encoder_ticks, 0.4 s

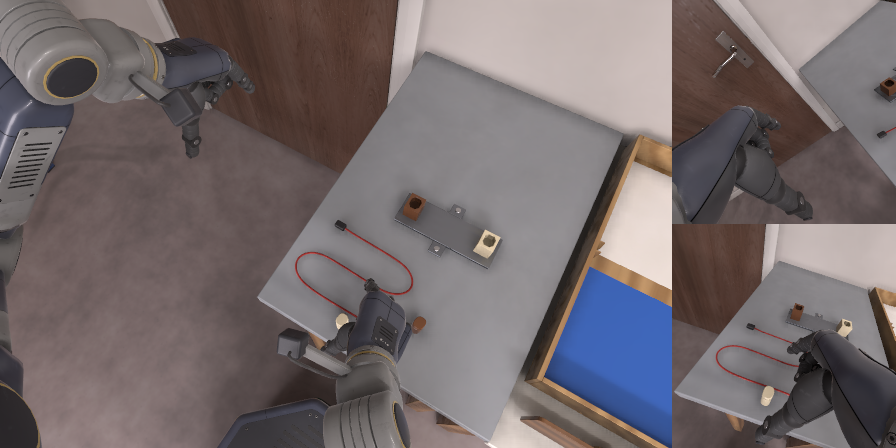R joints 18 11 -70 115 -9 -79 63, 373 70 846, 1 40 -92, 100 -1 0, 72, tips 15 -12 123, 15 106 124, 6 44 74, -10 40 66, -21 39 60. L joints 67 64 -52 109 56 -97 20, 473 329 1019, 0 0 -100, -100 0 0, 72, tips 15 12 123, 15 -106 124, 6 -43 74, -10 -40 66, -21 -39 60. Torso joints 547. Base. Camera 265 -7 1493, 31 25 -92, 55 -84 -4
2255,2170,1250,3354,1949,1144,2760,72,15,-12,123,15,106,124,6,44,74,-10,40,66,-21,39,60,2808,2773,1453,3293,2685,940,2272,72,15,12,123,15,-106,124,6,-43,74,-10,-40,66,-21,-39,60,547,0,0,2048

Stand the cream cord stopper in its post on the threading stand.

2263,2155,1247,3350,1942,1157,2749,72,15,-12,123,15,105,124,6,44,74,-10,40,66,-21,39,60,2808,2764,1450,3299,2684,942,2276,71,15,12,123,15,-105,124,6,-43,74,-10,-40,66,-21,-39,60,547,0,0,2048
